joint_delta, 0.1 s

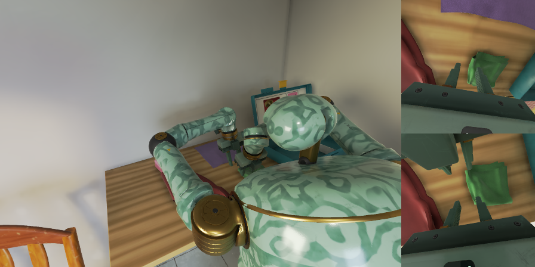R joints 138 5 -93 116 -127 110 -117, 476 29 74, 42 -5 -90, 18 -97 14, 35. L joints 128 24 -91 95 142 -104 113, 560 49 73, -6 -15 -99, 16 -98 14, 35. Torso joints 86. Base. Camera -151 306 544, 91 -14 -40, -19 -98 -8

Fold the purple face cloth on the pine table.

R500500499499500500499500 L499500500499500500499500 B507500512
